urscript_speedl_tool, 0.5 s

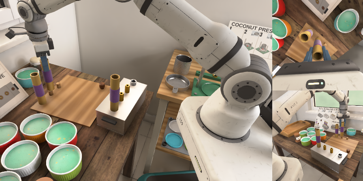R -337 435 670, -1 100 0, -48 -1 88, 30. Base. Camera 561, 6 62 78, 100 -9 0

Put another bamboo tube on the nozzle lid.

speedl(in_tool([-0.128, -0.126, -0.116, 0.00, 0.00, 0.05]), a=5)
rq_move(255)
set_base([0.000, 0.000, 0.000])
